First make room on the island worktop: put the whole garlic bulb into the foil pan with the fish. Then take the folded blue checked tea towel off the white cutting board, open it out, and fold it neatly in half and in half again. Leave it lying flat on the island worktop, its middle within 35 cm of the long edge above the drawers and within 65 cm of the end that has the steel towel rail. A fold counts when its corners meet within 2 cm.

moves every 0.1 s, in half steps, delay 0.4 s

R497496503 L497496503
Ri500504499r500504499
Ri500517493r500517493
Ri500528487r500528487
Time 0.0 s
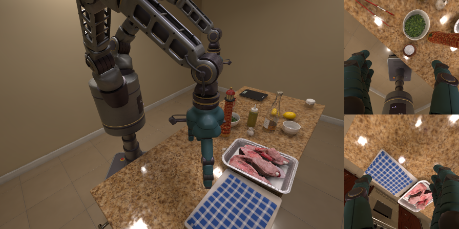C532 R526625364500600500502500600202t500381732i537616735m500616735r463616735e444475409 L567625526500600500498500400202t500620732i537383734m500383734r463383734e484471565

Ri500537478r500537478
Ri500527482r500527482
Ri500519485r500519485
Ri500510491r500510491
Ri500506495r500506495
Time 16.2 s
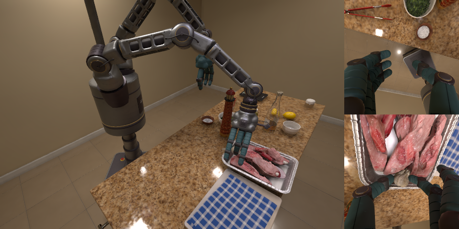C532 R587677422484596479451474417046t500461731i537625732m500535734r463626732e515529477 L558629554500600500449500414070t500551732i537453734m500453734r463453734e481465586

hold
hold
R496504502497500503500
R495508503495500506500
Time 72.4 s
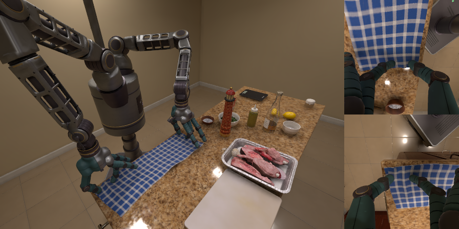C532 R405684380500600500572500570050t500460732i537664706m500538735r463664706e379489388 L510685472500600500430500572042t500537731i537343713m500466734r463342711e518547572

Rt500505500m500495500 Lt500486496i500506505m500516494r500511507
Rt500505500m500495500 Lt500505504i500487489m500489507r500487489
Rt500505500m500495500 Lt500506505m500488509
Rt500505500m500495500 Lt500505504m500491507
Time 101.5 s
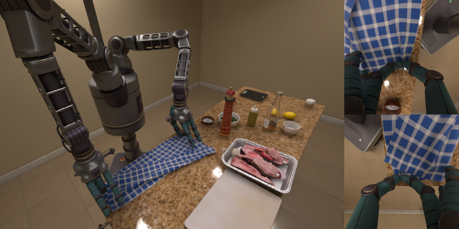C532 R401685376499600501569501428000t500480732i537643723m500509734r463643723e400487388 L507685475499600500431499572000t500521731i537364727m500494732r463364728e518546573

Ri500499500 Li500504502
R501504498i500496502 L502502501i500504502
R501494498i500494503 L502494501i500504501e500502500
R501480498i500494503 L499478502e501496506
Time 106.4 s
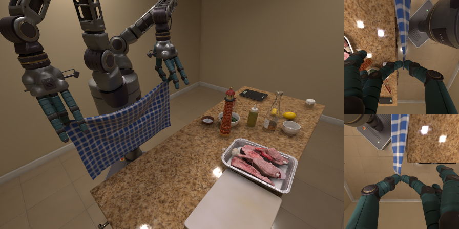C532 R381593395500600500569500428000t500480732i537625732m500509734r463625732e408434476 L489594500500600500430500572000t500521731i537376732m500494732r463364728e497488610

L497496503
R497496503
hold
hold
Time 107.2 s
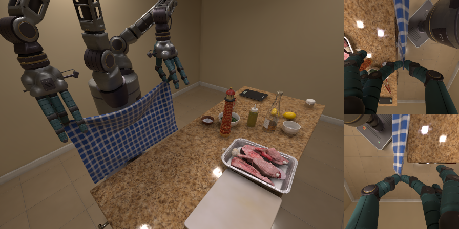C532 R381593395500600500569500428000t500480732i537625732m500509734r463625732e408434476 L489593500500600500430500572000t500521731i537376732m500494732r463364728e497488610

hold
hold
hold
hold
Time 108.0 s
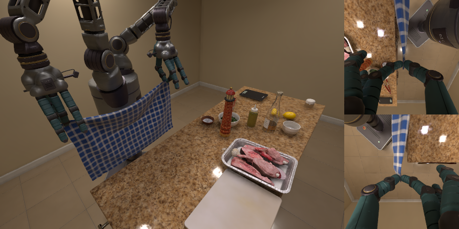C532 R381593395500600500569500428000t500480732i537625732m500509734r463625732e408434476 L489593500500600500430500572000t500521731i537376732m500494732r463364728e497488610

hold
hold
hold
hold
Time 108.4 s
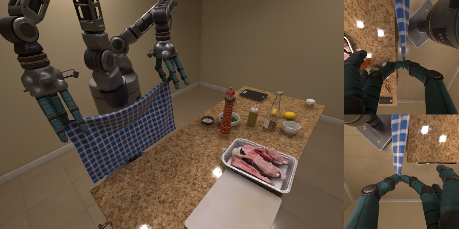C532 R381593395500600500569500428000t500480732i537625732m500509734r463625732e408434476 L489593500500600500430500572000t500521731i537376732m500494732r463364728e497488610

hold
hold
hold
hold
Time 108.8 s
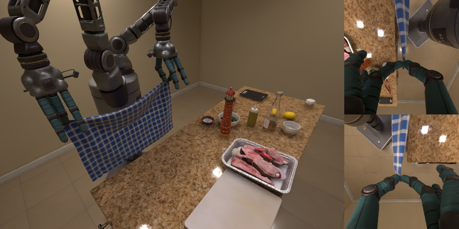C532 R381593395500600500569500428000t500480732i537625732m500509734r463625732e408434476 L489593500500600500430500572000t500521731i537376732m500494732r463364728e497488610

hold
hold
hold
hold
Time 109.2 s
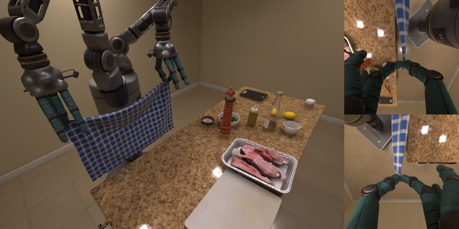C532 R381593395500600500569500428000t500480732i537625732m500509734r463625732e408434476 L489593500500600500430500572000t500521731i537376732m500494732r463364728e497488610

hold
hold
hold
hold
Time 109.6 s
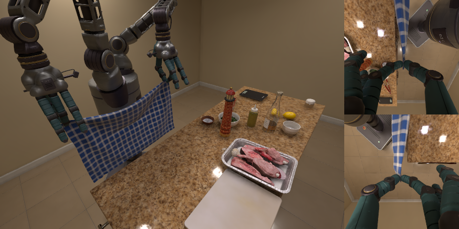C532 R381593395500600500569500428000t500480732i537625732m500509734r463625732e408434476 L489593500500600500430500572000t500521731i537376732m500494732r463364728e497488610

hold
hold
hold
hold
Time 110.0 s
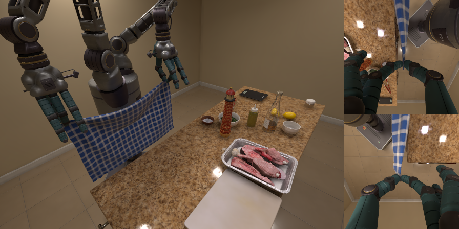C532 R381593395500600500569500428000t500480732i537625732m500509734r463625732e408434476 L489593500500600500430500572000t500521731i537376732m500494732r463364728e497488610

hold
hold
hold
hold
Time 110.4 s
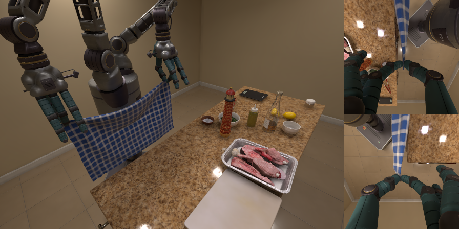C532 R381593395500600500569500428000t500480732i537625732m500509734r463625732e408434476 L489593500500600500430500572000t500521731i537376732m500494732r463364728e497488610

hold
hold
R497508503 L499508502
R499522502 L500522500
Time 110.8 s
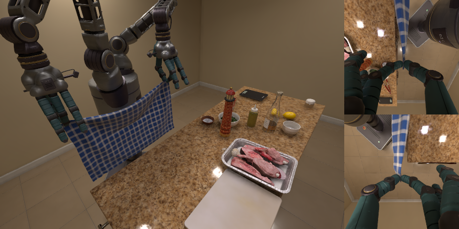C532 R381593395500600500569500428000t500480732i537625732m500509734r463625732e408434476 L489593500500600500430500572000t500521731i537376732m500494732r463364728e497488610

R501544496502500501500 L503544500e519528492
R503562493503500503500 L507562495e526538487
R513574484 L514576488e529544480
R523576475 L523576478e532546469
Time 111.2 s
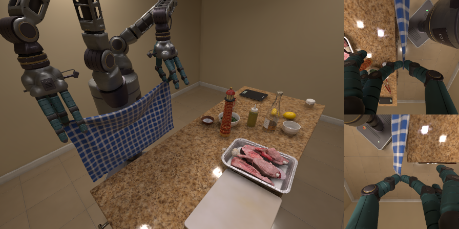C532 R381594395500600500569500428000t500480732i537625732m500509734r463625732e407434475 L489594500500600500430500572000t500521731i537376732m500494732r463364728e498488610

R534568464 L536568465e531548461
R545558454 L548558454e529548454
R554548446 L554550446e527548450
R558544441494500498500 L558544441e524544448
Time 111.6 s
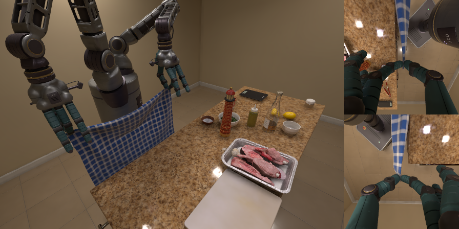C532 R382607393499600502569503428000t500480732i537625732m500509734r463625732e404436462 L491607499500600501430499572000t500521731i537376732m500494732r463364728e503495606

R559544440494498495500 L559542440495500493500e520542449
R560548438492498494500 L560544441492500491500
R560550438492500494500 L559546440490500490500
R560554438492500494500 L560548438487500487500
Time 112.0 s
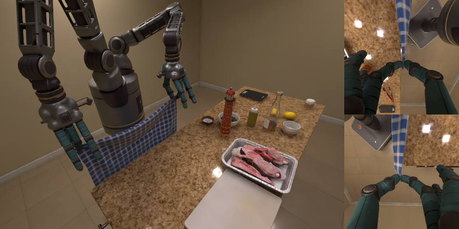C532 R392621383498600503569503428000t500480732i537625732m500509734r463625732e399442443 L501621489499600501430498572000t500521731i537376732m500494732r463364728e509506596

R563556435491500492500 L561548436486500486500e510540465
R564556436491500492500 L563548438484500485500e511546468
R563556438491500492500 L563548438484500485500e509546469
R561556436491500492500 L563548438484500485500e508546468
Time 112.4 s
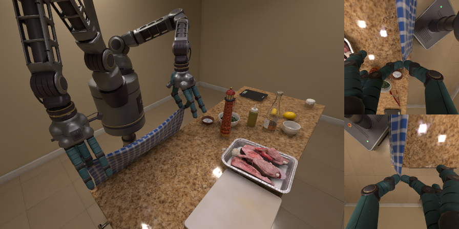C532 R405633369500600500569500428000t500480732i537625732m500509734r463625732e395450427 L514632475501600499430501572000t500521731i537376732m500494732r463364728e513515584

R560556435491498492500 L561548436484500485500e506546464
R560556435491498492500 L561548436484500485500e504548463
R557554438492500494500 L558546441484500485500
R552550445491500495500 L553542447486500486500
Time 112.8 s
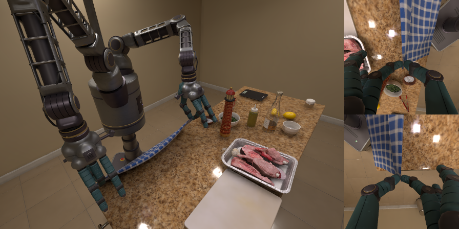C532 R419646355504600497569495428000t500480732i537625732m500509734r463625732e396462410 L528644461509599491431512571000t500521731i537376732m500494732r463364728e515525576

R547544451491500495500 L544536455487500487500
R541540456491500495500 L536532465488500490500
R535534459 L530528473489500491500
R532532464494500498500 L526526474490500490500e500536484
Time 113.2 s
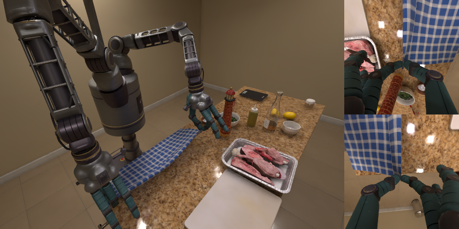C532 R433659341508600494569490429000t500480732i537625732m500509734r463625732e401475397 L542656447516597483432523570000t500521731i537376732m500494732r463364728e516535567

R528530466494500498500 L524522476492500491500
R528530469495500496500 L520524478492500494500
R528530469 L522522479492500494500
R528528471495500496500 L519524482492500494500
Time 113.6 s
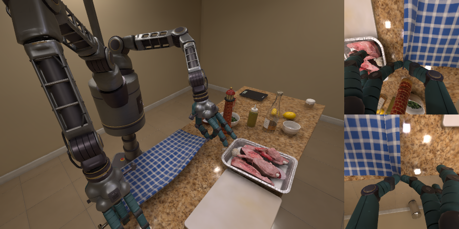C532 R443669331510599491569487429000t500481732i537625732m500509734r463625732e406486389 L550664438521595478434531568000t500521731i537376732m500494732r463364728e516542562

R522522479 L517516485492500494500
R514514486496500499500 L510508490
R505502494 L503500497
hold
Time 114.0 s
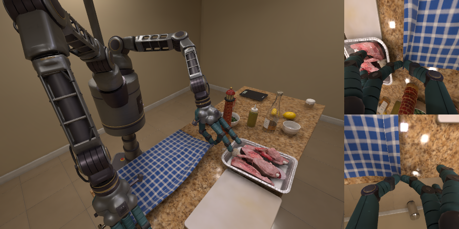C532 R450677323511599490569485429000t500481732i537625732m500509734r463625732e410495384 L556671433525593474435537567000t500521731i537376732m500494732r463364728e516548559

hold
L497496503500500497500
hold
R499498502 L499496502
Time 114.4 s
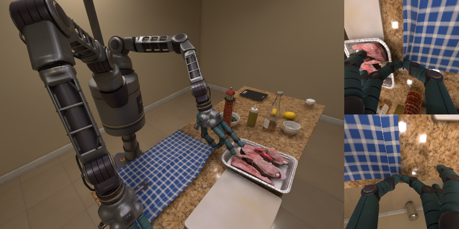C532 R454681319512599488569484429000t500481732i537625732m500509734r463625732e413500382 L558674430527592471436540566000t500521731i537376732m500494732r463364728e516551557

hold
hold
R499494502 L497494503
hold
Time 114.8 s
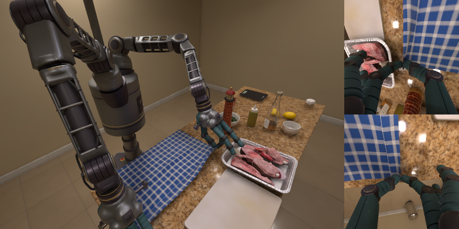C532 R454681319512599487569483429000t500481732i537625732m500509734r463625732e413500382 L558674430529591471437541566000t500521731i537376732m500494732r463364728e515550557

hold
R499496502
hold
hold
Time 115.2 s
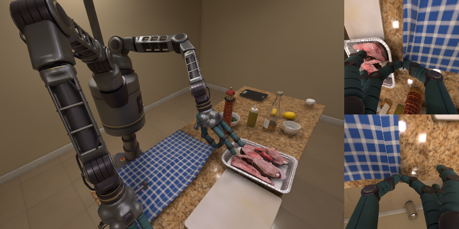C532 R454681319512599488569483429000t500481732i537625732m500509734r463625732e413500382 L559674430529591471437541566000t500521731i537376732m500494732r463364728e516550557

hold
R500494500t500517493i500502499m500476488r500502499 L493498505t500486494i500498499m500518491r500493495
R503494497t500506496i500515492m500492494r500515492 L490500510t500495497i500485493m500503496
R504496495t500491499i500531481m500514499r500528483 L487500513t500509500i500470483m500483501r500483488
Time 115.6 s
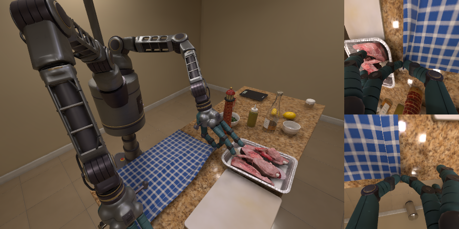C532 R454681319512599488569483429000t500481732i537625732m500509734r463625732e413500382 L559674430529591471437541566000t500521731i537376732m500494732r463364728e516550557

R503496497t500483500i500529482m500524500r500529482 L490500512t500515501i500471482m500474503r500473480
Rt500481501i500521485m500527502r500521485 L494498508t500517502i500479485m500473504
R497490503t500488501i500513490m500516502r500515488 L495492503t500510501i500486488m500485502r500485488
R494460508m500505501 L495466503502500504500m500495500r500494494e498494499
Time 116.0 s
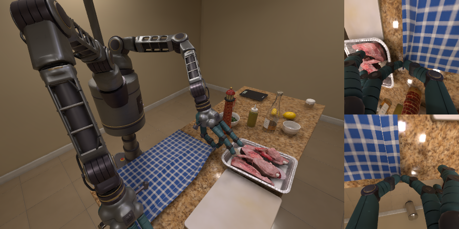C532 R454681319512599488569483429000t500481732i537628730m500509734r463628731e413500382 L558674431529591471436541566000t500521731i537372730m500493732r463364728e516550558

R486432514502500501500t500499500i500505496 L492444507503500505500r500495496e500486497
R470436535505500504500 L480450522511500512500r500496496
R454460550508500506500 L464468532517500517500i500499500r500494494
R446490561511500509500 L457492537522500520500
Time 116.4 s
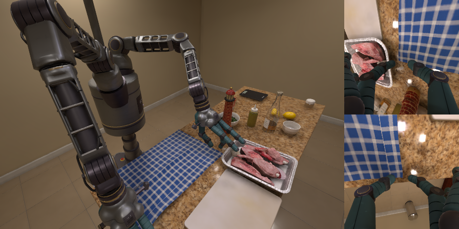C532 R455680318512599488569483429043t500464732i537661709m500535734r463661709e413500382 L556674432529591471437541566042t500536732i537340709m500466735r463340710e516549559

R444498560511500509500 L460498534522500520500r500495495
R443500562512500510500 L460500537524498522500
R444500563511500509500e492494504 L457502540524498522500
R444506563509500508500e493500499 L456510542519500518500
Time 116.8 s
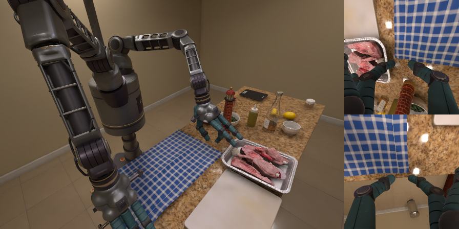C532 R448669326509599490569487429043t500463732i537664707m500534735r463664707e411490387 L551666437520596479433529569042t500536732i537335706m500466734r463340710e516544560

R444516560509500508500e495506496 L455524543514500514500r500494494
R453524552e498514490 L458534543509500508500
R462528541e498518486 L464538538505500504500
R473522527e500518487 L476528527
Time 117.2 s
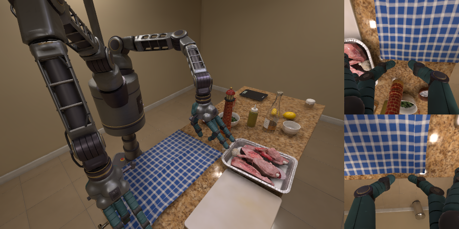C532 R436670339503600497570496428043t500463732i537664707m500534735r463664707e409485390 L543667445505600494430508571042t500536732i537336706m500466734r463340710e515545555

R483512517e502514491 L485516516502500501500
Re505512494 L492506509
R496498505 L496500505
hold
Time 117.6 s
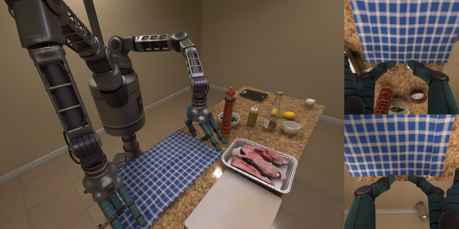C532 R427676349501600500570499428043t500463732i537664707m500534735r463664707e407486389 L534675453500600499430501572042t500536732i537336707m500466734r463340710e515548557

hold
R502506501 L497502503
R504518501 L501510506
R506530499e511520486 L502522510e500526497
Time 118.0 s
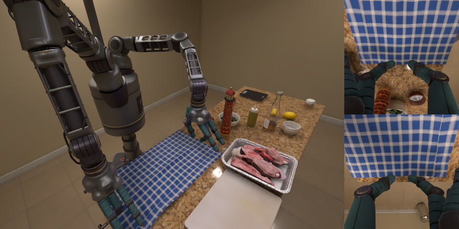C532 R426677350500600500570500428043t500463732i537664707m500534735r463664707e407486389 L533677455500600500430500572042t500536732i537336707m500466734r463340710e516549558

R507532498e516536480 L504530511
R504528501e515532481 L501528508
R500516503e513522487 L501520506
R497506503e506514492 L497512503
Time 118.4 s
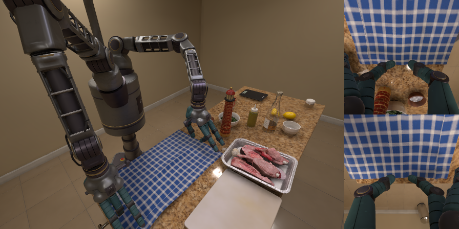C532 R427680350500600500570500428043t500463732i537664707m500534735r463664707e408489388 L533679455500600500430500572042t500536732i537336707m500466734r463340710e516549558

Re503514493 L497508503
L498502499
Rt500500501
L499502502
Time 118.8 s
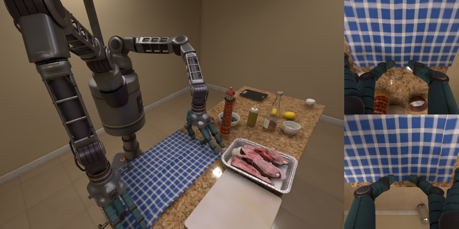C532 R428685350500600500570500428042t500463731i537664707m500533734r463664707e410493385 L534685456500600500430500572042t500536732i537336707m500466734r463340710e516554558

hold
Rt500502501m500498501 Lt500498501m500502501r500496496
Rt500504500m500496500 Lt500496500m500504500
Rt500505500
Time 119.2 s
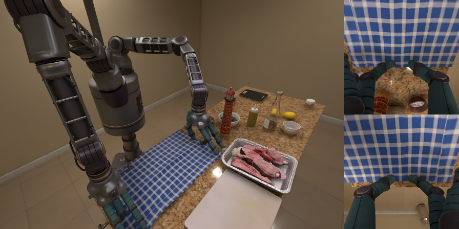C532 R428685350500600500570500428042t500464731i537664707m500533734r463664707e410493385 L534685456500600500430499572042t500536731i537336707m500467734r463340710e516555558

Rt500505500m500495500 Lt500495500m500505500
Rt500499500 Lm500504500
Rm500496500 Lt500496500m500504500
Rm500496500 Lt500496500m500504500
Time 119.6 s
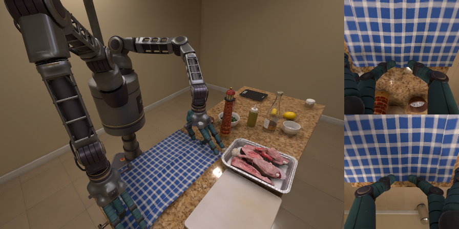C532 R428685350500600501570500428039t500465732i537664707m500532734r463664707e410493385 L534685456500600500430499572039t500535732i537336707m500468734r463341711e516555558

Rm500497501 Lt500496500m500504500
Rm500497501 Lm500504500
Rm500497501 Lt500496501m500504501
Rm500496501 Lm500504501
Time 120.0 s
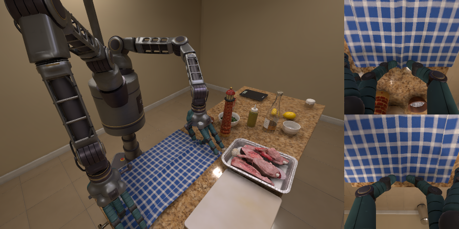C532 R428685350500600501570501428031t500467731i537664707m500526734r463664707e410494385 L534685456499600500430499572029t500531731i537336707m500473734r463341712e516555558

Rm500496501 Lt500496500m500504500
Rm500496501 Lt500495500m500505500
Rm500496501 Lm500505500
Rm500496501 Lt500496500m500505500
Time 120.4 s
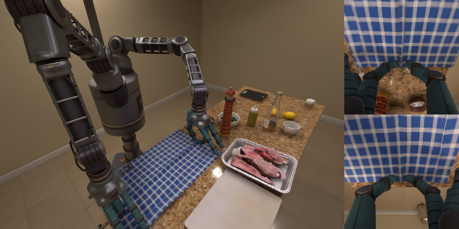C532 R428685349500600500570500428027t500466731i537664707m500522734r463664707e410494385 L534685456500600500430499572020t500527732i537336707m500478735r463341712e516555558

Rm500496501 Lt500496501m500505500
Rm500496501 Lm500505500
Rm500496501 Lt500496501m500505500
Rm500496501 L497504500t500495500m500505500
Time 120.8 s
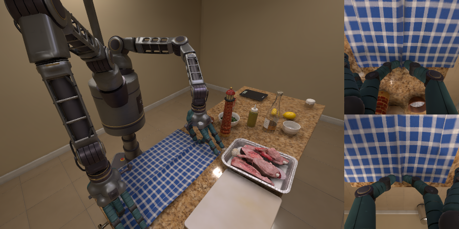C532 R428685349500600500570500428021t500466731i537664707m500516734r463664707e410493385 L534685456500600500430500572010t500522731i537336707m500484735r463341712e516555558

Rm500496501 Lt500500501m500506500
Rm500500501 Lt500501500
Rt500505499i500496503m500492496r500496503 Lt500495498i500501501m500508497r500495496
Rt500512497i500490508m500483492r500490508 Lt500487495i500508507m500517492r500499499
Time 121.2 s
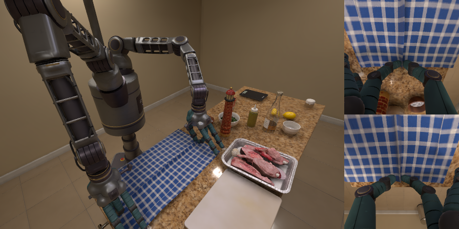C532 R428685349500600500570500428015t500466731i537664707m500509734r463664707e410493385 L534685456500600500430499572002t500518732i537336707m500488735r463341712e516554558

Rt500517495i500490508m500477488r500490508 Lt500481492i500510508m500526486r500505504
Ri500490508r500490508 Lt500480492i500510508m500527486r500511509
Rt500514496i500490507r500490507 Li500510508r500510508
Ri500489507m500482491r500489507 Li500510507r500510508
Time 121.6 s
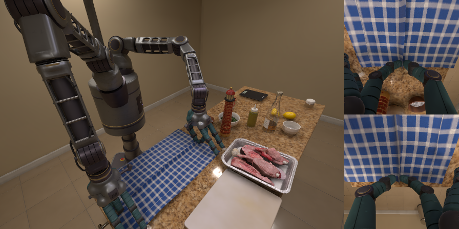C532 R428685350500600501570501428007t500468730i537662709m500503732r463662708e410494385 L534685456500600500430500572000t500519732i537336707m500490735r463340710e516554558

Ri500489507r500489507 Li500511507r500509506
Ri500489507r500489507 Li500511507r500508505
Ri500489506r500489506 Li500511507r500506504
Ri500489506r500489506 Li500511506r500507504
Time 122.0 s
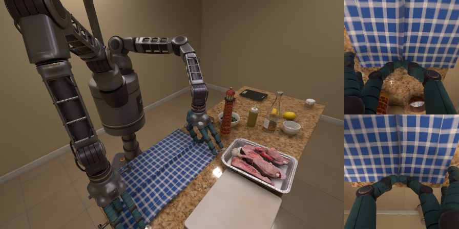C532 R428685350500600501570501428000t500471730i537649719m500500731r463649718e410494385 L534685456500600500430499572000t500517732i537349717m500491735r463350718e516554558

Ri500489506r500490505 Li500510505r500507504
Ri500491505r500492504 Li500507503r500504502
Rr500494503 Li500507503r500505502
Rr500496502 Li500506503r500505502
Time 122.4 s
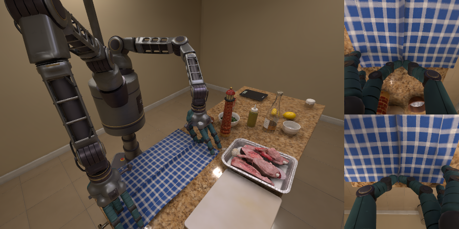C532 R428685350499600501570501428000t500471730i537635727m500500731r463635726e410494385 L534685456500600500430499572000t500517732i537363726m500491735r463359724e516554558

Li500504502r500505502
Lr500506503
Lr500506502
Lr500505502
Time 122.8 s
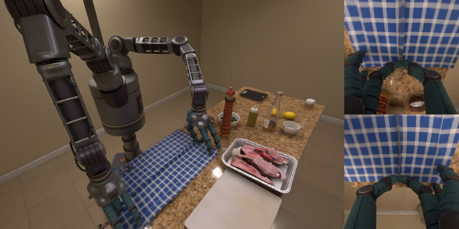C532 R428685350499600501570501428000t500471730i537625732m500500731r463626731e410494385 L534685456500600500430499572000t500517732i537373731m500491735r463367728e516554558

Lr500503501
hold
hold
hold
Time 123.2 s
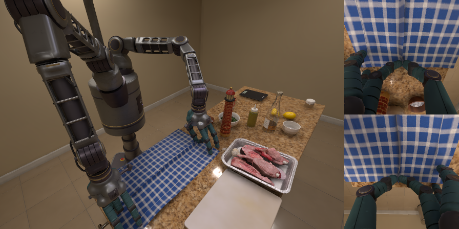C532 R428685350500600501570501428000t500471730i537625732m500500731r463624732e410494385 L534685456500600500430499572000t500517732i537375732m500491735r463374732e516554558

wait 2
R499494502 L499496502
R499484502 L499486502
R496468502t500514495m500481490 L499468502
R496450502 L496450502
R497442503 L496442505e501478506
R497446503 L496446505
R499460502 L497460503
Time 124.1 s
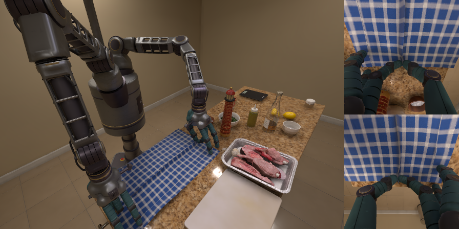C532 R428684350500600500570500428000t500471730i537625732m500500731r463624732e410493385 L534684456500600500430500572000t500517732i537375732m500490735r463375732e516554558

R499474502 L498472499
R499488502
L499494502
hold
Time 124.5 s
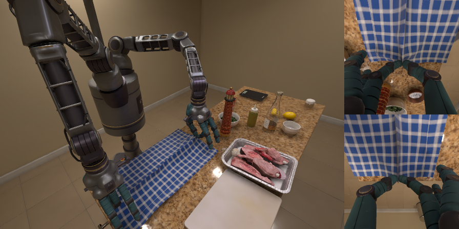C532 R428673350500600499570499428000t500471730i537625732m500500731r463624732e408484390 L534673457501600499430501572000t500517732i537375732m500490735r463375732e516548561

L497496503
hold
hold
hold
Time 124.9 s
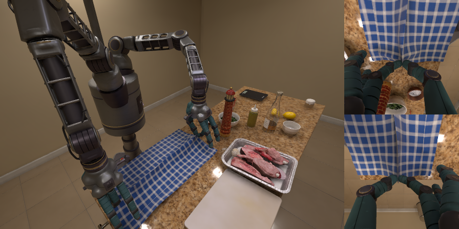C532 R428671349500600500570500428000t500471730i537625732m500500731r463624732e407482392 L534671456500600500430500572000t500517732i537375732m500490735r463375732e516546561

L497498503
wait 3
R497486503 L497486503
R495470503 L497472503
R493446505 L496446505e499480504
